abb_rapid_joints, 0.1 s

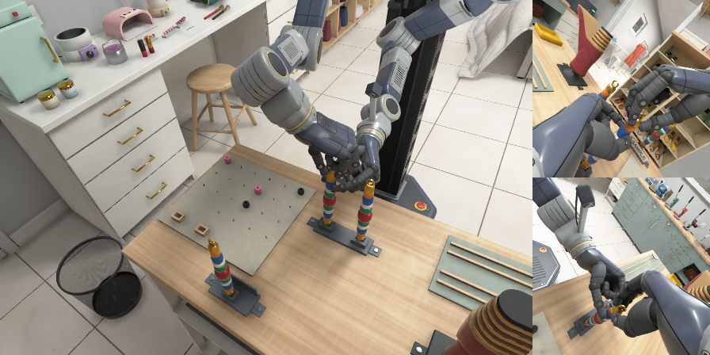R joints -16 74 -4 30 42 -107 -90, 560 47 193, 0 0 -100, -47 88 0, 10, tips 15 34 124, 24 59 125, 6 59 125, -10 40 63, -21 40 56. L joints 81 -47 -70 96 89 -4 -50, 556 49 155, 85 -50 -17, -51 -86 0, 5, tips 16 -34 124, 15 -63 125, 7 -45 63, -10 -43 56, -22 -42 51. Torso joints 556. Base. Camera 992 237 652, -55 -45 -71, -55 83 -9
T_ROB_R: MoveAbsJ [-15.8,73.5,-4.0,30.0,42.0,-107.0,-90.1], vmax, fine, tool0;
T_ROB_R: g_MoveTo 9.6;
T_ROB_R: Set_thumb [15.1,34.4,124.3];
T_ROB_R: Set_index [24.1,58.5,125.3];
T_ROB_R: Set_middle [6.4,59.4,125.2];
T_ROB_R: Set_ring [-9.7,40.3,62.8];
T_ROB_R: Set_little [-20.8,39.6,56.5];
T_ROB_L: MoveAbsJ [81.3,-47.0,-69.8,96.0,88.8,-3.7,-49.6], vmax, fine, tool0;
T_ROB_L: g_MoveTo 5.3;
T_ROB_L: Set_thumb [15.5,-33.6,124.1];
T_ROB_L: Set_index [15.4,-62.8,124.6];
T_ROB_L: Set_middle [6.9,-45.1,62.6];
T_ROB_L: Set_ring [-10.2,-42.8,55.9];
T_ROB_L: Set_little [-22.0,-41.6,50.5];
Set_torso [556.5];
Set_base [0.0,0.0,0.0];

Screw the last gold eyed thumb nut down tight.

T_ROB_R: MoveAbsJ [-15.7,63.3,-1.4,49.9,38.8,-102.9,-69.0], vmax, fine, tool0;
T_ROB_R: g_MoveTo 0.0;
T_ROB_R: Set_thumb [16.1,44.1,121.3];
T_ROB_R: Set_index [23.1,54.0,123.7];
T_ROB_R: Set_middle [5.5,54.3,123.2];
T_ROB_R: Set_ring [-9.7,40.3,60.5];
T_ROB_R: Set_little [-20.0,39.4,55.2];
T_ROB_L: MoveAbsJ [81.4,-47.0,-69.8,96.0,88.8,-3.7,-49.5], vmax, fine, tool0;
T_ROB_L: g_MoveTo 0.0;
T_ROB_L: Set_thumb [16.4,-47.9,119.4];
T_ROB_L: Set_index [17.4,-50.2,120.6];
T_ROB_L: Set_ring [-10.6,-42.3,55.8];
T_ROB_L: Set_little [-21.6,-41.6,50.4];
